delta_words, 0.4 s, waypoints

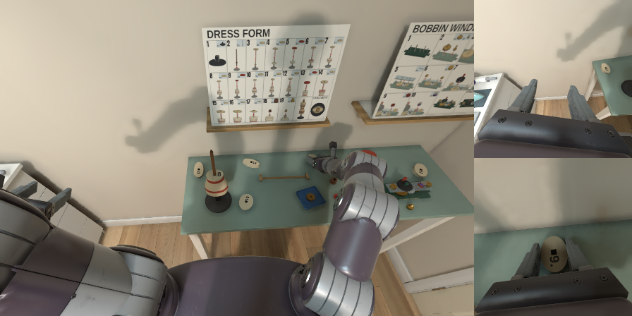R 380 779 636, -15 60 78, 98 1 18, 49. L -454 431 247, -18 54 82, 93 37 -4, 61. Base. Camera 802, 0 77 63, 100 0 0

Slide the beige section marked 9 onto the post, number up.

R left 82 up 93 near 100 ccw 18 close 4 L right 0 tipaway 0 B500500500
